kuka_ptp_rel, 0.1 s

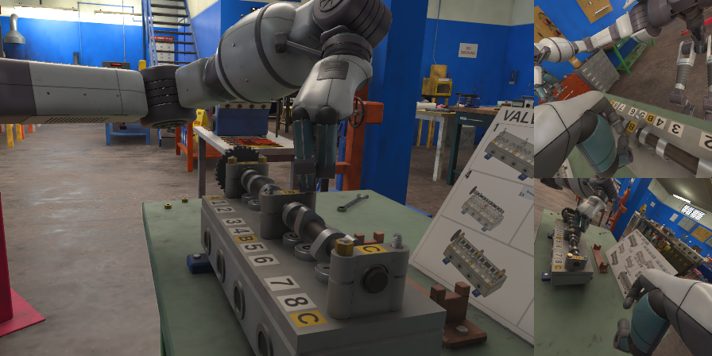R joints 143 80 -88 106 110 -72 -18, 667 -415 220, -1 0 -100, 70 72 -1, 10, tips 24 37 133, 26 80 135, 9 54 92. L joints 121 34 -70 100 120 -87 -55, 645 3 163, 0 -1 -100, 55 84 -1, 0, tips 28 -44 133, 27 -71 136, 9 -56 78. Torso joints 284. Base. Camera 417 -470 297, 32 92 -23, 95 -32 4

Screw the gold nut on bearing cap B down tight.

R: PTP_REL {A1 -0.02, A2 -0.02, A3 -0.01, A4 -0.05, A5 0.01, A6 0.01, A7 -0.04}
L: PTP_REL {A1 0.00, A2 -0.03, A3 -0.03, A4 -0.06, A5 0.00, A6 -0.01, A7 -0.02}
L: SET_index({index_x 0.6, index_y 1.6, index_z -0.8})
